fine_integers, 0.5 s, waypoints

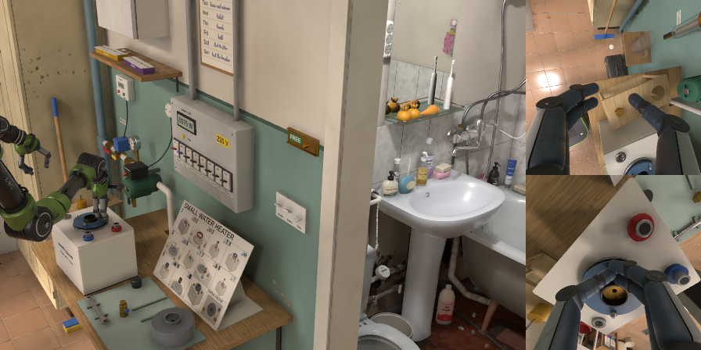R 582 57 238, 0 0 -100, -74 -68 0, 0, tips 0 -5 142, 12 3 144, -12 7 145. L 550 440 321, 31 14 -94, 87 -44 22, 42, tips 0 30 146, 12 -28 146, -12 -29 147. Base. Camera -407 -1610 1207, 68 62 -40, 67 -74 1
58182,5657,23768,28733,-12656,19,0,0,-496,14217,1152,289,14361,-1151,657,14502,54990,43980,32144,25691,16360,5344,4159,0,3003,14559,1151,-2846,14637,-1151,-2885,14658,0,0,0

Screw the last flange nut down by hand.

57991,5746,23913,31357,-1864,81,1388,0,-1627,14570,1152,1356,14642,-1152,1421,14613,55009,43969,32152,25698,16362,5351,4199,0,2988,14502,1152,-2869,14644,-1152,-2904,14665,2,1,0
